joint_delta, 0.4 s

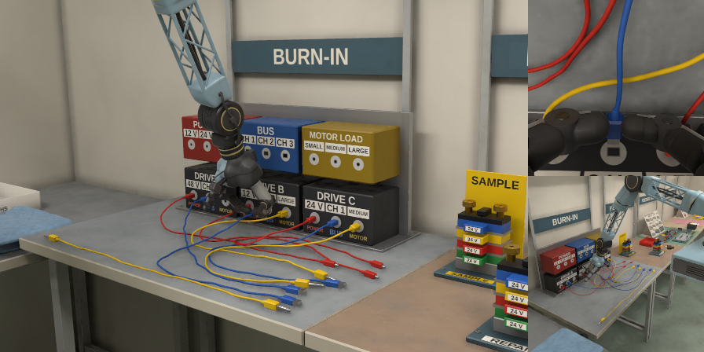R joints 3 69 6 85 0 4 -102, 884 33 897, 37 8 -93, -17 99 2, 8, tips 0 -18 157, 30 128 154, 0 14 159, -30 126 156. Torso joints 772. Camera -127 -1266 1330, 62 76 -20, 77 -63 -3

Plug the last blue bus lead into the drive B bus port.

R498512500464542523461492t500517490i500501500m500473481r500500500
